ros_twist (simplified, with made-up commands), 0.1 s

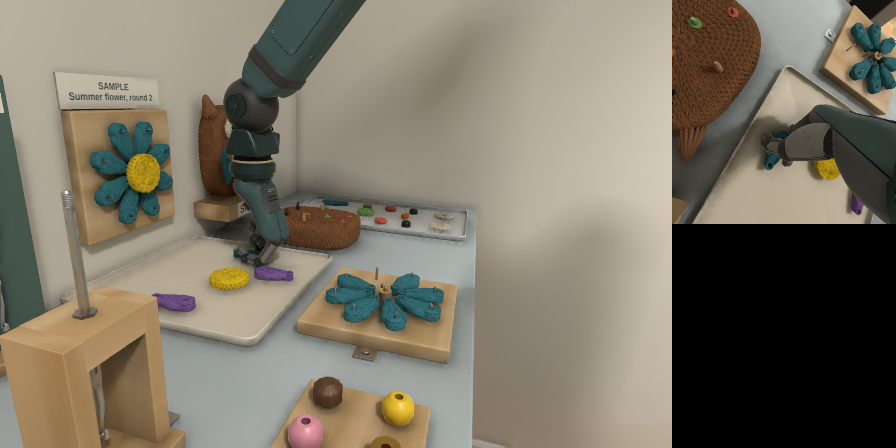R 661 158 13, 60 8 -80, -79 -11 -60, 0, tips 45 51 116, 21 42 63, 5 40 109. Base. Camera 154 565 259, 60 -75 -29, -78 -63 3

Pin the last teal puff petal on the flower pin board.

twist: {linear: {x: -0.002, y: -0.001, z: 0.020}, angular: {x: 0.00, y: 0.00, z: 0.00}}
gripper: {position: 0.000}
thumb: {thumb_x: -0.002, thumb_y: 0.020, thumb_z: -0.003}
index: {index_x: 0.000, index_y: 0.000, index_z: 0.000}
middle: {middle_x: 0.000, middle_y: 0.000, middle_z: 0.000}
cmd_vel: {linear: {x: 0.000, y: 0.000}, angular: {z: 0.00}}
